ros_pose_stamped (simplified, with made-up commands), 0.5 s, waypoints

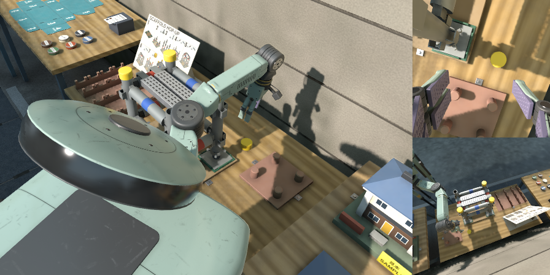R 877 121 932, 0 19 -98, 100 -3 -1, 80. Base. Camera -76 -272 1770, 61 38 -69, 53 -85 0
pose: {position: {x: 0.8770, y: 0.1213, z: 0.9325}, orientation: {x: -0.716, y: -0.692, z: -0.064, w: 0.070}}
gripper: {position: 0.0800}
base: {forward: 0.0000, left: 0.0000, turn_left: 0.000}

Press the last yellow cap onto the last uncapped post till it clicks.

pose: {position: {x: 0.9211, y: 0.1224, z: 0.7684}, orientation: {x: -0.806, y: -0.573, z: -0.121, w: 0.088}}
base: {forward: 0.0000, left: 0.0001, turn_left: 0.000}
